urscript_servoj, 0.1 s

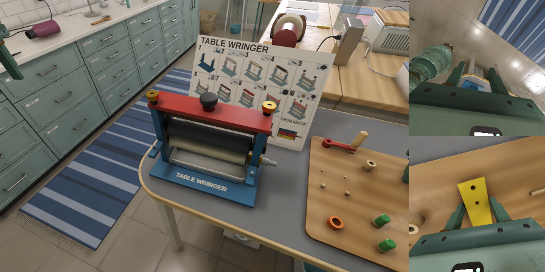R joints 104 56 -119 63 -113 86 -1, 538 -547 30, -7 -22 -97, -28 -93 23, 59. L joints 141 64 -117 83 -120 127 -116, 496 463 287, 0 1 -100, 100 5 0, 54. Torso joints 262. Base. Head 7 45. Camera 178 10 499, 70 8 -71, 12 -99 0
servoj([1.8137, 0.9846, -2.0815, 1.0934, -1.9770, 1.4967, -0.0178]) # right
rq_move(119) # right
servoj([2.4533, 1.1206, -2.0466, 1.4426, -2.0998, 2.2135, -2.0300]) # left
rq_move(130) # left
set_torso([0.262])
set_base([0.000, 0.000, 0.0000])
set_head([0.1171, 0.7910])

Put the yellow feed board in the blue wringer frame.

servoj([1.8210, 0.9873, -2.0849, 1.1000, -1.9810, 1.5043, -0.0185]) # right
rq_move(118) # right
servoj([2.4542, 1.1210, -2.0468, 1.4428, -2.1002, 2.2143, -2.0306]) # left
set_base([0.000, 0.000, -0.0003])
set_head([0.1181, 0.7913])
